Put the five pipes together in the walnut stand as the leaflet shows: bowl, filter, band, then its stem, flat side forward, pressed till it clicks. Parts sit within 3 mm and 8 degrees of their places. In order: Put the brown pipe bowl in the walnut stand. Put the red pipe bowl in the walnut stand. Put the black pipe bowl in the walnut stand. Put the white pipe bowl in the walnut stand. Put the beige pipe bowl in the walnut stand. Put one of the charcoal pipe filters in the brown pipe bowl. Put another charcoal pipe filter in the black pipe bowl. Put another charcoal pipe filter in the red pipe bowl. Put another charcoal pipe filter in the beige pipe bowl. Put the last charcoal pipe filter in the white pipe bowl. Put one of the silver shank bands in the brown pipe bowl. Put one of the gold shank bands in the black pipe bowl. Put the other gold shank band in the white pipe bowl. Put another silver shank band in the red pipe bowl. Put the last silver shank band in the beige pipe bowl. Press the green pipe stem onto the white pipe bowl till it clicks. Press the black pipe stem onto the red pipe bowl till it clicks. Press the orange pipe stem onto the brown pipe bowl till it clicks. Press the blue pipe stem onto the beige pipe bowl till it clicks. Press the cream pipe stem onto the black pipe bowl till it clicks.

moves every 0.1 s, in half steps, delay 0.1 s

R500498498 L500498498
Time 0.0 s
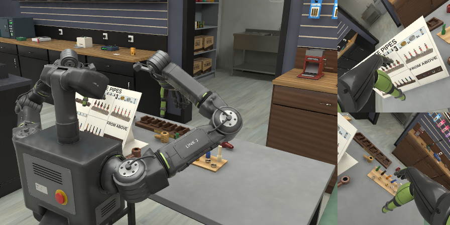C519 R503593527500600500550500587096t515488623i521606624m504606625r487607622l472604602e544584467 L418600577500600499450499413096t515512623i521394624m504394625r487393622l472396602e352604563

R500494498 L500494498
R500486498e500488500 L500486498e500488500
R500476496e502476500 L500474496e500476500
R500466496e502466500 L500464496e498466500
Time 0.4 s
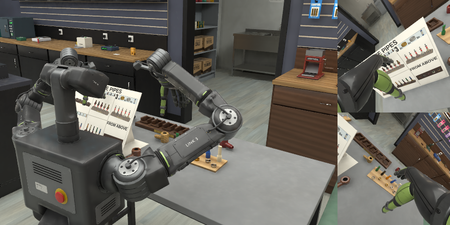C519 R503590527500600500550500587096t515488623i521606624m504606625r487607622l472604602e544581467 L418597577500600499450499413096t515512623i521394624m504394625r487393622l472396602e352601563

R500456498e500458500 L500456498e500458500
R500448498e498452500 L500448498e502452500
R500442496e496450500 L500442496e506448502
R500448496e498456500 L500448496e504454500
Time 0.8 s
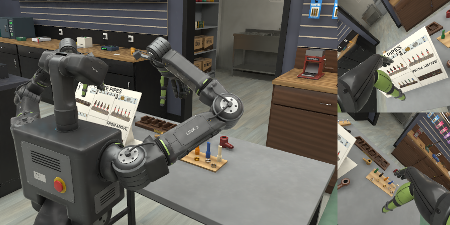C519 R503581527500600500550500587096t515488623i521606624m504606625r487607622l472604602e544574467 L418588577500600499450499413096t515512623i521394624m504394625r487393622l472396602e352594563

R500458498e500462500 L500458498e502462500
R500464498e502464500 L500462498e500464500
R500460498e502462500 L500460498e500462500
R500456496e500460500 L500458496e500460500
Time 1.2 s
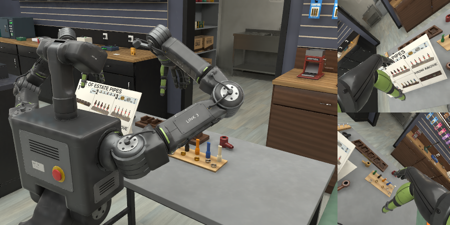C519 R503572527500600500550500587096t515488623i521606624m504606625r487607622l472604602e543564468 L418579577500600499450499413096t515512623i521394624m504394625r487393622l472396602e352584563

R500458496e500462500 L500460496e500460500
R500462496e502462500 L500460496e500462500
R500458498e500460500 L500456498e500458500
R500458498e500460500 L500458498e500460500
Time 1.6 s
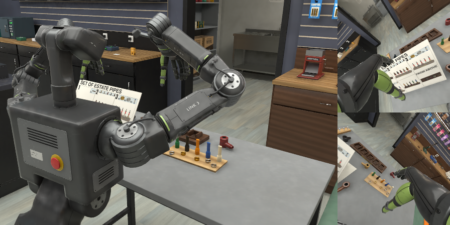C519 R503563527500600500550500587096t515488623i521606624m504606625r487607622l472604602e543556467 L418570577500600499450499413096t515512623i521394624m504394625r487393622l472396602e352576563

R500458496e500462500 L500458496e500462500
R500460496e500462500 L500458496e500462500
R500464496e502464500 L500462496e500464500
R500462496e502462500 L500460498e500462500
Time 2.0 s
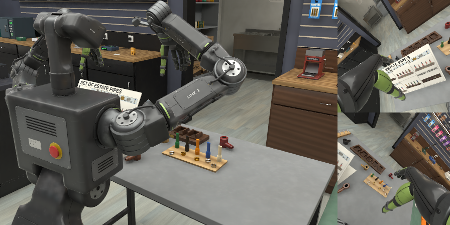C519 R503554527500600500550500587096t515488623i521606624m504606625r487607622l472604602e543545467 L418560577500600499450499413096t515512623i521394624m504394625r487393622l472396602e352565563

R500458498e500460500 L500458498e500460500
R500462498e500464500 L500464496e498464500
R500472496e504470500 L500474496e494470500
R500486496 L500484498e496484500
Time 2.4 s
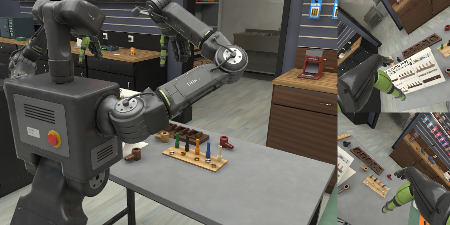C519 R503547527500600500550500587096t515488623i521606624m504606625r487607622l472604602e543538467 L418553577500600499450499413096t515512623i521394624m504394625r487393622l472396602e352558563

hold
L500498496
hold
hold
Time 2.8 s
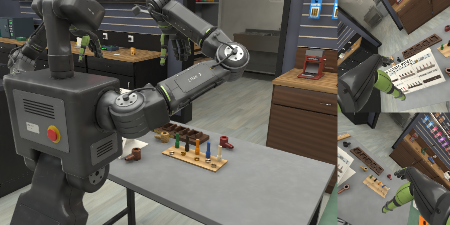C519 R503546527500600500550500587096t515488623i521606624m504606625r487607622l472604602e544536467 L418553577500600499450499413096t515512623i521394624m504394625r487393622l472396602e351556563

hold
hold
Li501500500r500508501l500501501
Li502500500m501500500r500538496l502520507
Lm502500500r502563471l505552499
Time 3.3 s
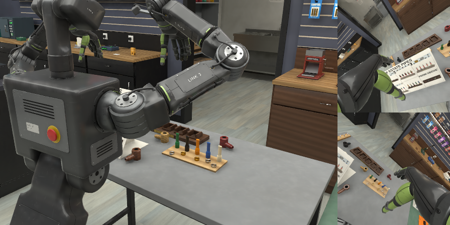C519 R503546527500600500550500587096t515488623i521606624m504606625r487607622l472604602e544536467 L418553577500600499450499413096t515512623i522394624m504394625r487398622l472397603e351556563

Li502500500r502555450l507563472
Lr502529450l505544452
Lr501506474l502515459
Ll500500480
